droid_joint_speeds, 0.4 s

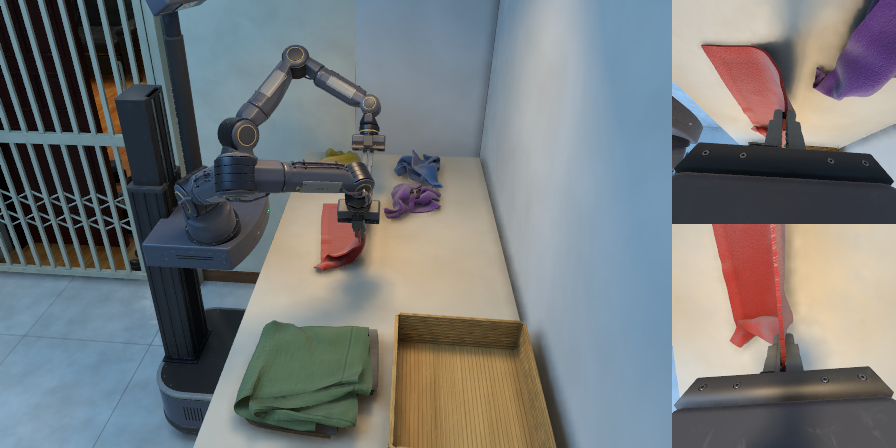R joints 42 45 57 92 -39 65 -65, 498 -191 138, 0 37 -93, 100 0 0, 3. L joints 44 43 48 91 -18 60 95, 496 200 137, 0 -58 -82, 100 0 0, 4. Torso joints 485. Base. Camera 589 -1512 973, -10 85 -52, 99 11 -1

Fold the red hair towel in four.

[-0.03, 0.04, -0.03, -0.04, -0.02, 0.00, -0.01, 1.00, -0.03, 0.04, -0.03, -0.05, -0.01, 0.01, -0.01, 0.99, 0.000, 0.000, 0.000, 0.000]
